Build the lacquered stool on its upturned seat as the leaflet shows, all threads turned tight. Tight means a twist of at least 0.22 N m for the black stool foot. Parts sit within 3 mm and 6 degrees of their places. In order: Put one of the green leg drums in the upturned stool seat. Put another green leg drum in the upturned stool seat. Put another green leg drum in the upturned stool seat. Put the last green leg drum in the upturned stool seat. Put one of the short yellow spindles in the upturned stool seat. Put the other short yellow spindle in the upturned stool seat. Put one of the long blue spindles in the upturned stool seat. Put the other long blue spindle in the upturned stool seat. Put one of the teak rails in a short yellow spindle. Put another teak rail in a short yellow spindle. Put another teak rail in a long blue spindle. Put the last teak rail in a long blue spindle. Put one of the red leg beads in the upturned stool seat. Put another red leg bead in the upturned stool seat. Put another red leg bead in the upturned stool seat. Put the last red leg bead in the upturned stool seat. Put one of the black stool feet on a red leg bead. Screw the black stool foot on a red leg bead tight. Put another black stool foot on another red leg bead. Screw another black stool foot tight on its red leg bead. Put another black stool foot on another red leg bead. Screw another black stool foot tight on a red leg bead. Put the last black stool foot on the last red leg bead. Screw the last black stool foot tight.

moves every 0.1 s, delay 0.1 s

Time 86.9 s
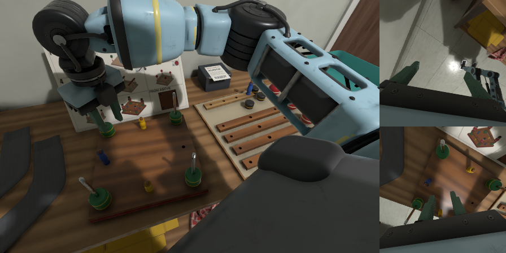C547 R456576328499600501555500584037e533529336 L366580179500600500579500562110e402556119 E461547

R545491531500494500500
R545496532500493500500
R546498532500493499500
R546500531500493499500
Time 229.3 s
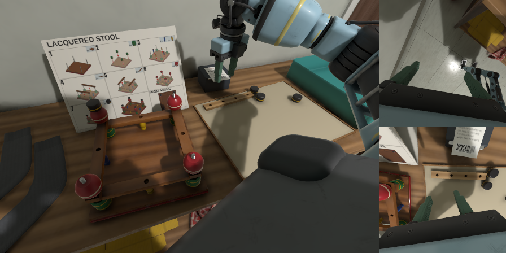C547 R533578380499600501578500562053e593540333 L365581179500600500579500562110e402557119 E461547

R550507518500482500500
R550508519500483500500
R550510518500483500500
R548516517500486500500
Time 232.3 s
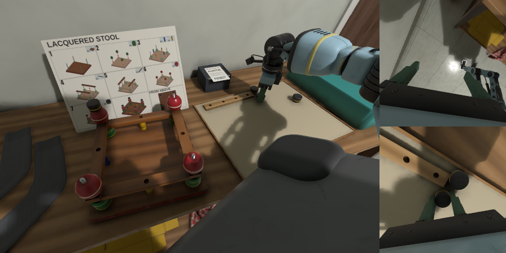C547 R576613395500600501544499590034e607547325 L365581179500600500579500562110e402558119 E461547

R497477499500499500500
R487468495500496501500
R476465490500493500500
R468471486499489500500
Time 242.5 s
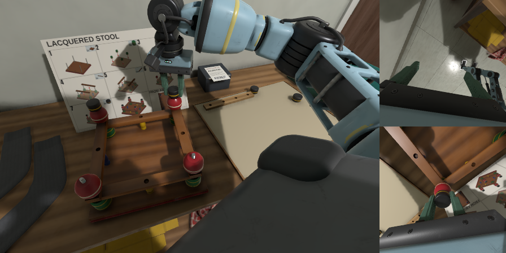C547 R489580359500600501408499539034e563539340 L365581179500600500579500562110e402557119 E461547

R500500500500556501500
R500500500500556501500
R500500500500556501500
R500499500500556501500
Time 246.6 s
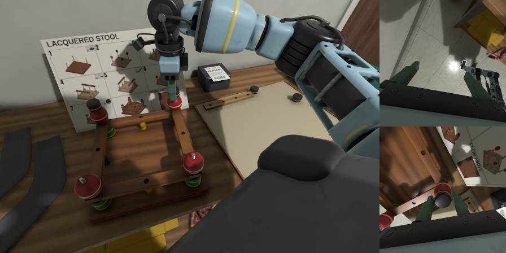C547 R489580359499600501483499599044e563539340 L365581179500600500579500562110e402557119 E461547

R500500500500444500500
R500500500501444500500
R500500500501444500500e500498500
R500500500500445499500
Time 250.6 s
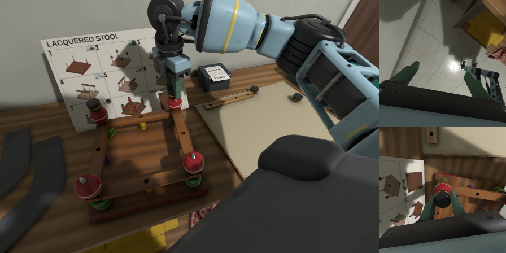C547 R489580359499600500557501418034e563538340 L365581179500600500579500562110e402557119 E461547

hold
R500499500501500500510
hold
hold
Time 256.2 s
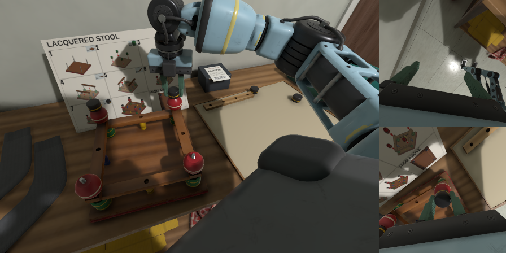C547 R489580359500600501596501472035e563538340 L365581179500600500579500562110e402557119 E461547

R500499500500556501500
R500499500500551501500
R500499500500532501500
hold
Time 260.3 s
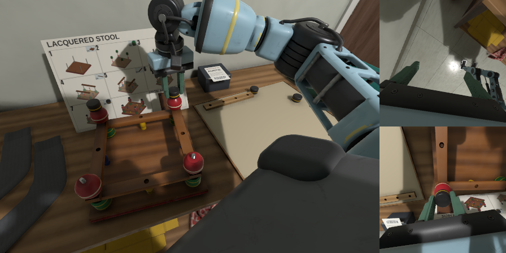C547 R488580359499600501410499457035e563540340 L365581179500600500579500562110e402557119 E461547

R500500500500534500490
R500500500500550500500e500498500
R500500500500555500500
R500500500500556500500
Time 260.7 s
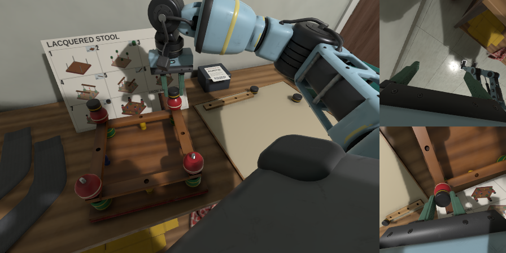C547 R489580359499600501400499509035e563539340 L365581179500600500579500562110e402557119 E461547

R500500500500556500500
R500500500500556500500e500497500
R500500500500556501500
R500500500500556501500
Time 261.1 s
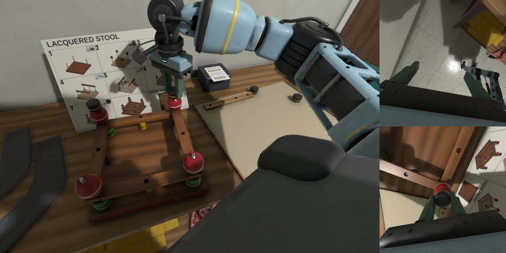C547 R489580359500600501432499573035e563539340 L365581179500600500579500562110e402557119 E461547

R500500500500555501500
R500500500500556500500
R500500500500556500500e500498500
R500500500500556500500
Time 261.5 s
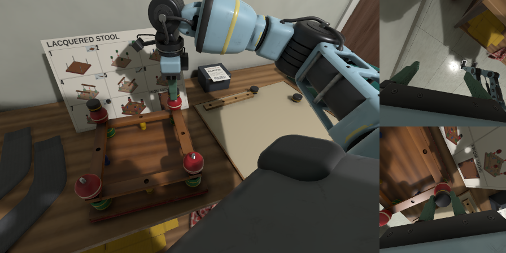C547 R489580359499600501519500598035e563539340 L365581179500600500579500562110e402557119 E461547

R500500500500556500500
R500500500500555500500
R500500500500556501500
R500499500500556501500e501497500
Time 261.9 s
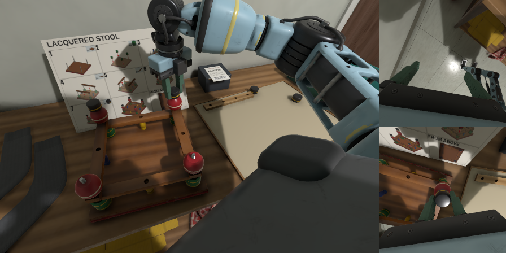C547 R489580359500600501585500552035e563539340 L365581179500600500579500562110e402557119 E461547

R500499501500556501500
R500499501500556501500
R500499501500556501500
R500499500500555501500
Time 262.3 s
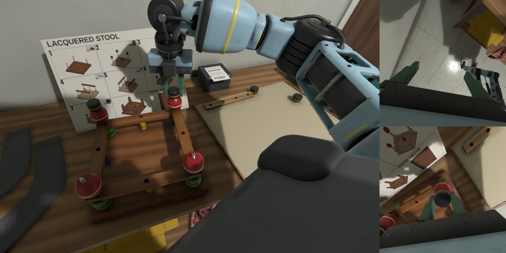C547 R489580359500600501598501482035e563538340 L365581179500600500579500562110e402557120 E461547

R500499500500555501500e500496500
R500499500500543501500
R500499500500521501500
hold
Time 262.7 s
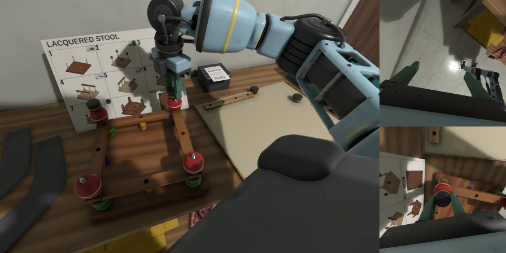C547 R489580359499600501559501419035e563538340 L365581179500600500579500562110e402557119 E461547

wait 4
R501499500
hold
hold
R501499500500501500510
R501499500501501500509
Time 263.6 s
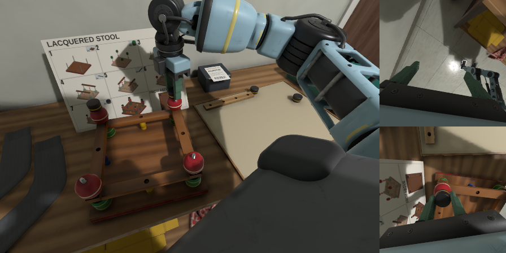C547 R489580359499600500556501417036e563538340 L365581179500600500579500562110e402557119 E461547

R500499500
hold
R499500500500487500500
R500500500500465500500
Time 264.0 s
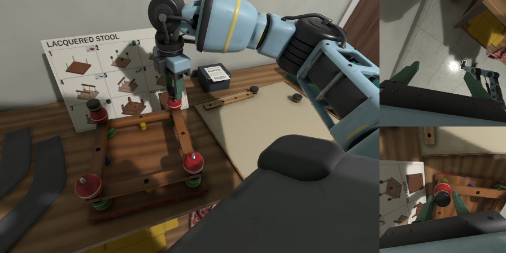C547 R489580359499600501557502418044e563538340 L365581179500600500579500562110e402557119 E461547

R500500500500450499500
R500500500500446499500
R500500500500444500500
R500501500500444500500
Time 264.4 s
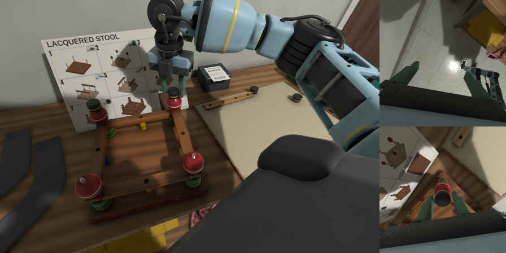C547 R489580359499600501597501476044e563538340 L365581179500600500579500562110e402557119 E461547

R500501500500444500500e500498500
R500500500500444500500
R500499500500445500500
R500500500500444500500
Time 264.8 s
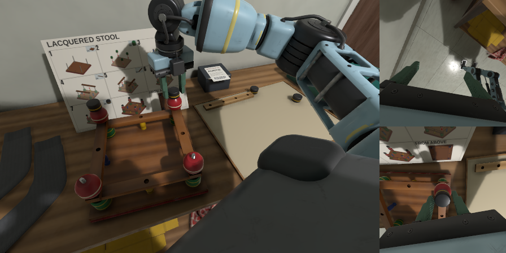C547 R489580359499600500576500564044e563539340 L365581179500600500579500562110e402557120 E461547

R500500500501444500500
R500500500501444500500
R500500500500444499500e499498500
R500500500500444499500
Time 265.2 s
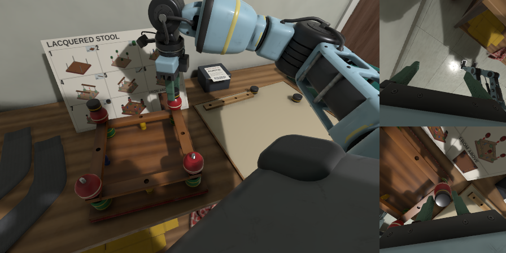C547 R489580359499600501503499600044e563539340 L365581179500600500579500562110e402557119 E461547

R500500500500444500500
R500500500500444500500
R500500500500444500500
R500500500500445500500
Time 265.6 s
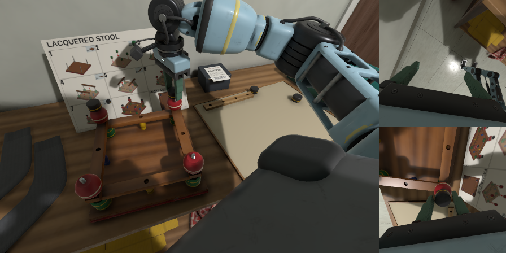C547 R489580359499600501428499570044e563539340 L365581179500600500579500562110e402557119 E461547

R500500500500445500500e500497500
R500500500500445499500
R500500500501444500500
R500500500500445500500
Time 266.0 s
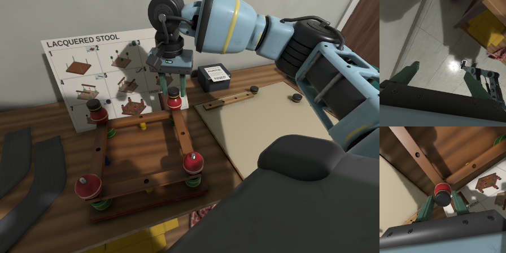C547 R489580359499600501400499504044e563539340 L365581179500600500579500562110e402557120 E461547

R500500500500458500500
R500500500500480500500
R500500500
hold
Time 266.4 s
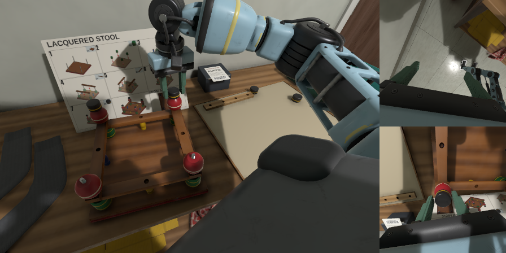C547 R489580359499600501410499457044e563540340 L365581179500600500579500562110e402557119 E461547

R500500500500500500460
R500500500500500500460
R500500500500500499465
hold
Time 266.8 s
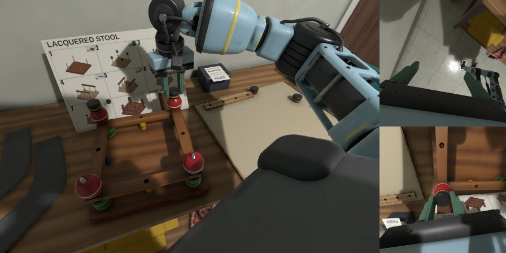C547 R489580359499600501410499457035e563540340 L365581179500600500579500562110e402557119 E461547

R500500500500512500500
R500500500500534500500
R500500500500550500500e500497500
R500500500500555500500
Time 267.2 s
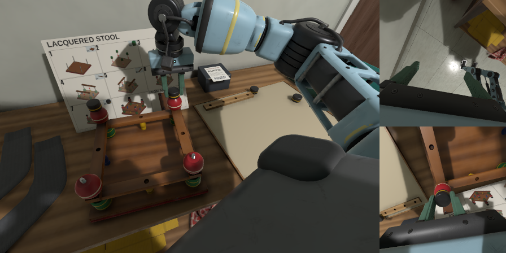C547 R489580359499600501400499498035e563539340 L365581179500600500579500562110e402557119 E461547

R500500500500556500500
R500500500500556500500
R500500500500556501500
R501500500500556501500
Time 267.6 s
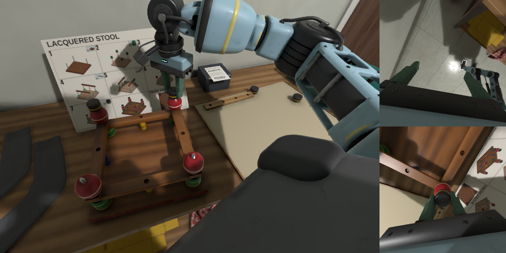C547 R489580359499600501424499565035e563539340 L365581179500600500579500562110e402557119 E461547

R501500500500556500500e501497500
R501500500500556500500
R501500500500556500500
R501500500500555500500
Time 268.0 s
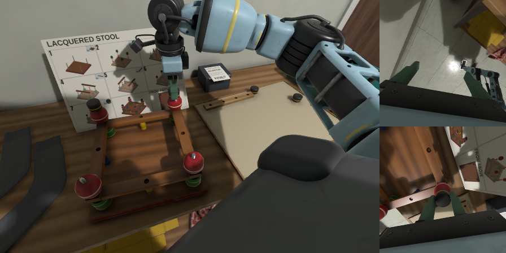C547 R489580359499600501509499600035e563539340 L365581179500600500579500562110e402557119 E461547

R501500500500556500500
R501499500500556500500e500498500
R501499500500556500500
R501499500500556500500
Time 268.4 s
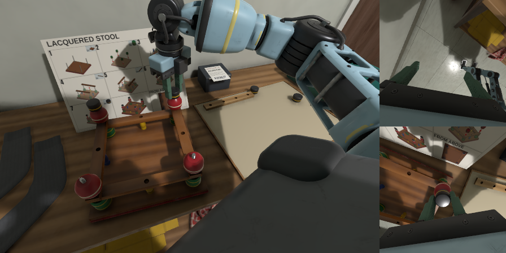C547 R489580359499600501579500561035e563538340 L365581179500600500579500562110e402557119 E461547

R501499500500556501500
R500499500500556501500e500497500
R500499500500556500500
R500499500500556500500
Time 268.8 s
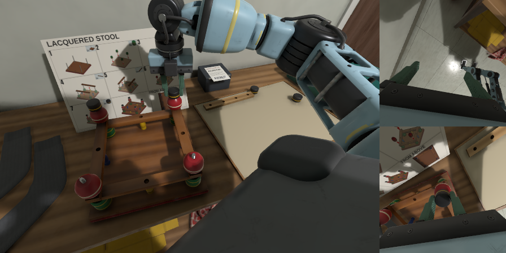C547 R489580359499600501600501493035e563538340 L365581179500600500579500562110e402557120 E461547

R500499500500556501500
R500499499500556501500
R500500500500544501500
R500500500500522500500
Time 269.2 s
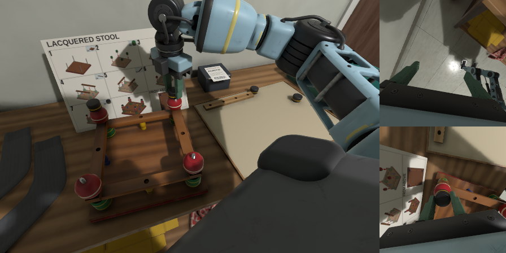C547 R489580359499600501565502424035e563539340 L365581179500600500579500562110e402557119 E461547

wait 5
R500501500
hold
hold
R500501500500501500515
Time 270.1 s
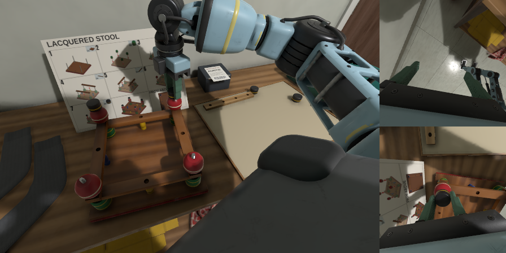C547 R489580359499600501556501417035e563539340 L365581179500600500579500562110e402557120 E461547

hold
hold
hold
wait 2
R501488500e499492500
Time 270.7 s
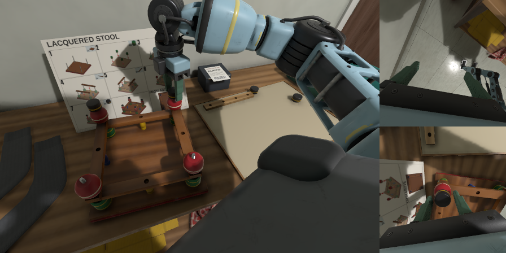C547 R489580359499600501556501417050e563539340 L365581179500600500579500562110e402557119 E461547

R505476502500499500503e503488499
R521476506500496500500e516489498
R538485511499491500500
R547498513499487500500
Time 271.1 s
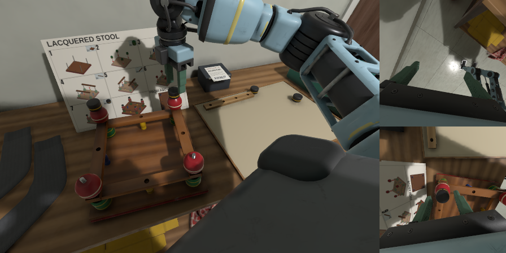C547 R495572361499600501559502419053e570535339 L365581179500600500579500562110e403558120 E461547

R548507514500484500500
R548511514500482500500
R547512513500481499500
R547512513500481499500
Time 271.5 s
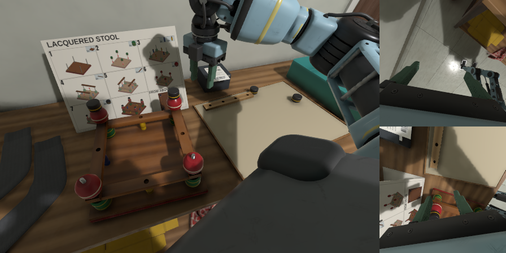C547 R513574366499600501575501434053e583538336 L365581179500600500579500562110e402558119 E461547

R546511513500481500500
R547512514500481500500
R548512514500481500500
R547512513500482500500
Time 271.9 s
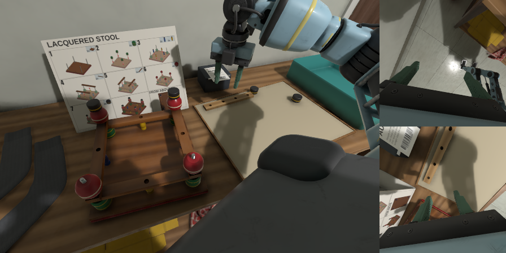C547 R536580372499600501592501461053e601541328 L365581179500600500579500562110e402558119 E461547

R547512513500481499500
R547512514500481499500
R546511514500481500500
R546511513500481500500
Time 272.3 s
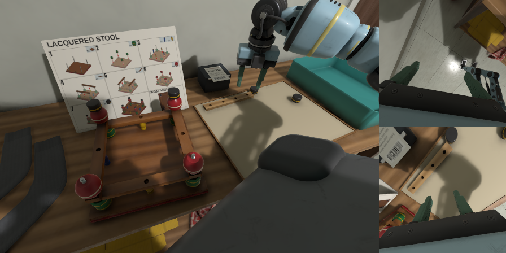C547 R557585378499600500599501488053e611542322 L365581179500600500579500562110e402558119 E461547

R547512513501481500500
R548512513501481500500
R547512514500481500500
R546512514500481500500
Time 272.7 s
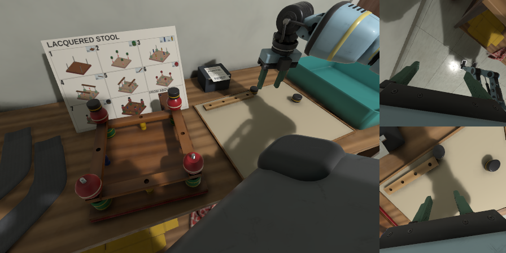C547 R577591383499600501599501516053e617542316 L365581179500600500579500562110e402558120 E461547

R546512514500481500500
R547511513500482499500
R546511513501483499500
R542511512501486500500
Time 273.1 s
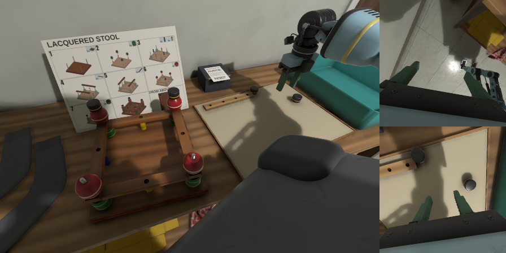C547 R598596389499600500590501543053e619542314 L365581179500600500579500562110e402558119 E461547

R536509511500490500500
R528507508500493499500
R519505506501495499500
R510502503
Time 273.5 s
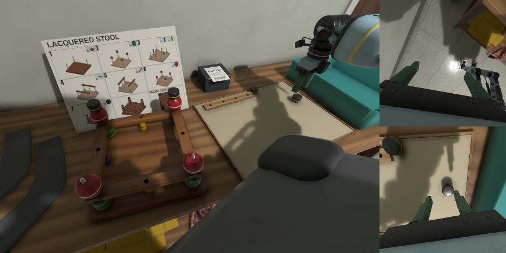C547 R611599392499600500584501554053e618543315 L365581179500600500579500562110e402558119 E461547

hold
hold
hold
hold
R500511500
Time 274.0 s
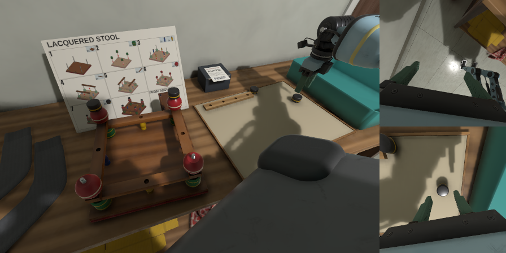C547 R613600393500600501583500556053e618543315 L365581179500600500579500562110e402558119 E461547

R500522500
R500526500
R500523500
R500518500
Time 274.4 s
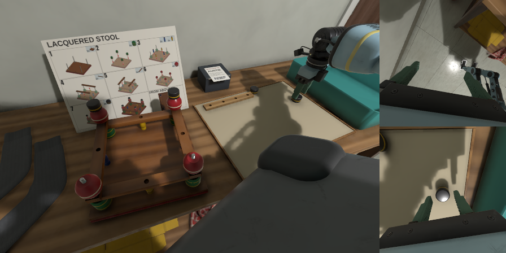C547 R614608393500600501583500556053e617544316 L365581179500600500579500562110e402558119 E461547

R500513500
R500507500
hold
hold
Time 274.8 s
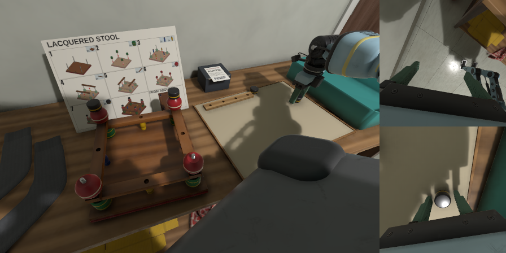C547 R614613393500600501583500556053e616545317 L365581179500600500579500562110e402558119 E461547

R500499500500500501460
R500499500500500501460
R500500500500500500460
R500500500500500499465
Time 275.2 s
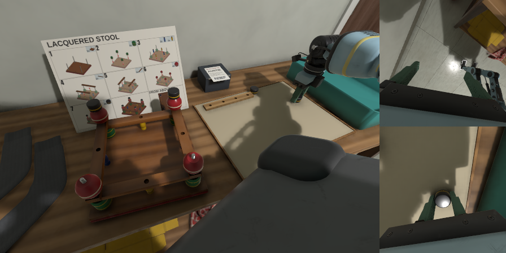C547 R614613393499600501583500556035e616545317 L365581179500600500579500562110e402558119 E461547

hold
hold
R499489500
R497476498
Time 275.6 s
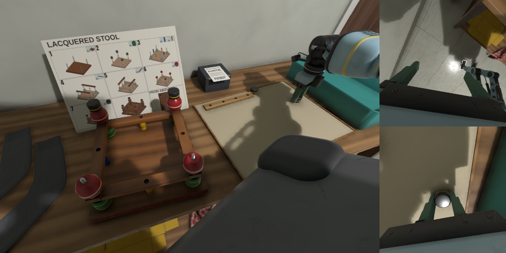C547 R614613393500600501583500556034e616545317 L365581179500600500579500562110e402558119 E461547

R486469491500497500500
R473469483500493500500
R464477477499490500500
R459486473499488501500
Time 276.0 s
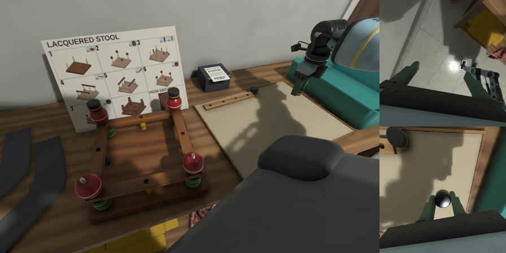C547 R606600388500600502579499561034e620542313 L365581179500600500579500562110e402558120 E461547

R458492473499485501500
R460494474499483500500
R461494475499482500500
R461494475499481501500
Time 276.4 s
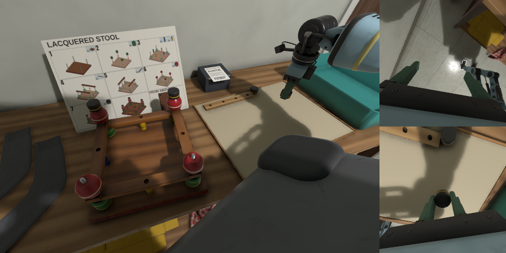C547 R588596377500600501563499578034e624540308 L365581179500600500579500562110e402558119 E461547

R461494475500481501500
R461494476500482500500
R461494476499482500500
R461494476499481500500
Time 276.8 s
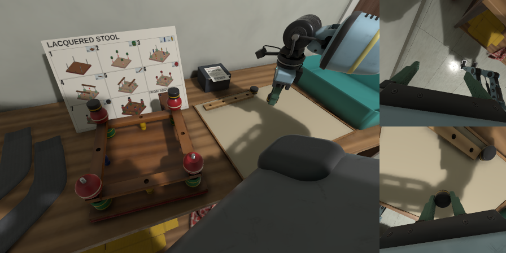C547 R571593367500600501539499592034e623540309 L365581179500600500579500562110e402558120 E461547

R462494475500482500500
R462494475500482501500
R462494476499482501500
R461493476499482500500
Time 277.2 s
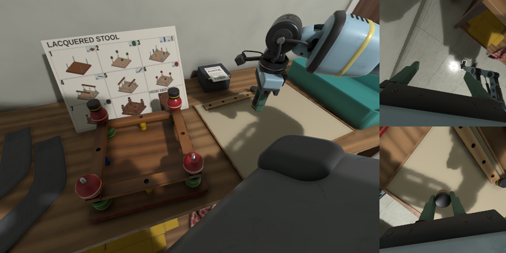C547 R552590355499600501508499600034e618542315 L365581179500600500579500562110e402558120 E461547

R461493476500482500500e481503519
R461494475500481500500e478501520
R462494476500481500500
R462494476500482500500
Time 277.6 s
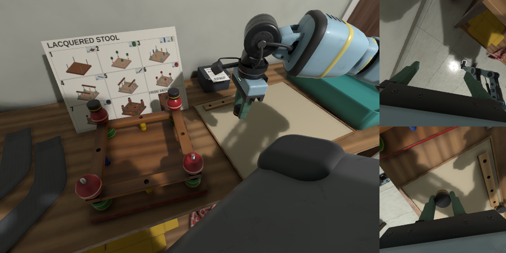C547 R537588346500600501484499599034e611543321 L365581179500600500579500562110e402557119 E461547

R461493476499482500500
R461493475499482500500
R462494475500482500500
R462494475500482501500e461500517
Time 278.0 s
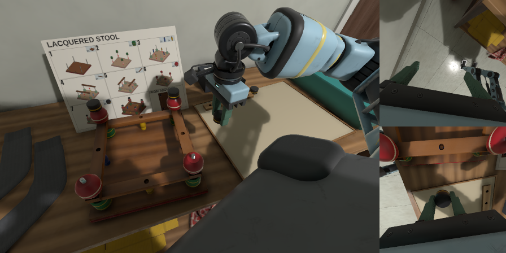C547 R520585335500600500458500591034e598544330 L365581179500600500579500562110e402557119 E461547

R461493476500481501500e459499516
R461493476500481500500e456498514
R461493476500482500500e453497511
R462494476500482500500
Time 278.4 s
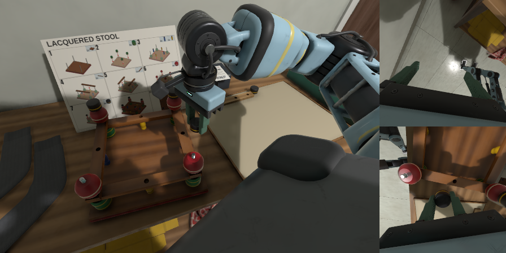C547 R503582325499600501434499575034e580544338 L365581179500600500579500562110e402558120 E461547

R462495475500482500500
R462493475500482501500e457488503
R462493476500482501500e458484500
R462493476500482500500e455489497
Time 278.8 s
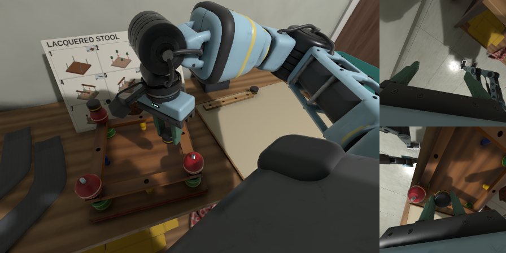C547 R484579313499600501414499552034e555540340 L365581179500600500579500562110e402557120 E461547

R461493475500481500500e453493494
R461494475500482500500e453496491
R459493474500484501500e456486488
R459493474500486501500e458481485
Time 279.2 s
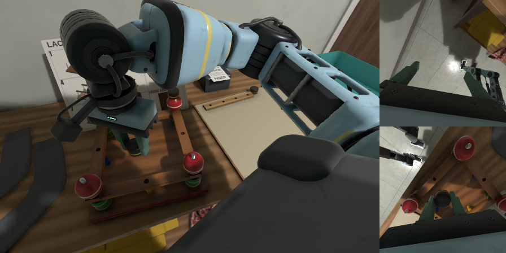C547 R469576303500600501405500530034e539538338 L365581179500600500579500562110e402557119 E461547

R463493477500488501500e462486484
R469495480500491500500e468492485
R476496485500494500500e475495487
R484498490500496500500
